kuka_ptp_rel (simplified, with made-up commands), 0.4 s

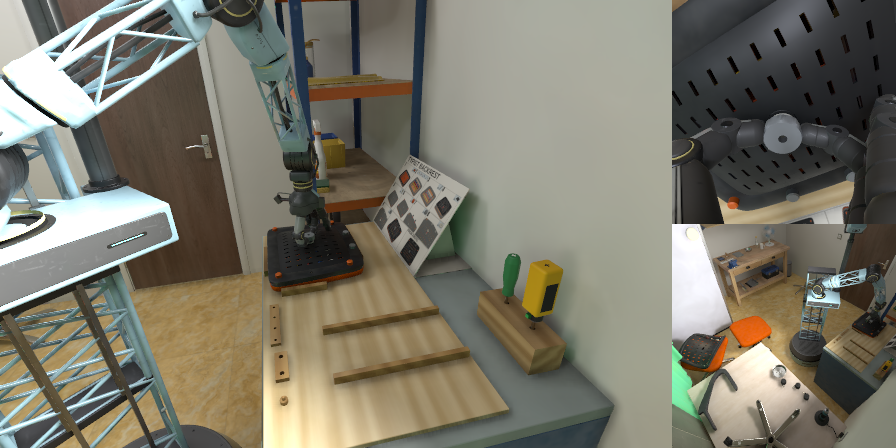R joints -69 55 25 102 -41 30 9, 83 667 78, -1 2 -100, -36 93 2, 30, tips 0 -29 158, 30 103 173, 0 24 159, -30 100 175. Torso joints 688. Base. Camera 798 -8 588, -60 68 -43, 77 64 -5

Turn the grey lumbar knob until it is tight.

PTP_REL {A1 -4.51, A2 -1.18, A3 -6.06, A4 -0.18, A5 8.44, A6 -2.20, A7 19.81}
GRIP(15.2)
